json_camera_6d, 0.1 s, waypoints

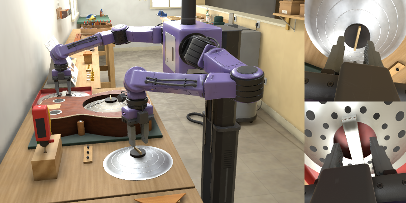R -471 -51 1760, 2 94 33, -99 7 -15, 50. L -46 131 1111, 2 95 32, -87 18 -47, 36. Base. Camera 552, -2 -95 -32
{"right": {"position": [-0.471, -0.051, 1.760], "rotation": [0.168, 0.319, -0.933, -0.986, 0.074, -0.152], "gripper": 0.050}, "left": {"position": [-0.046, 0.131, 1.111], "rotation": [0.498, 0.272, -0.823, -0.867, 0.177, -0.466], "gripper": 0.036}, "base": [0.000, 0.000, 0.000]}

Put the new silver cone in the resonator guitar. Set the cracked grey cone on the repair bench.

{"right": {"position": [-0.473, -0.117, 1.737], "rotation": [0.167, 0.307, -0.937, -0.986, 0.070, -0.153], "gripper": 0.050}, "left": {"position": [-0.045, 0.130, 1.111], "rotation": [0.498, 0.273, -0.823, -0.867, 0.177, -0.466], "gripper": 0.036}, "base": [0.000, 0.000, 0.000]}
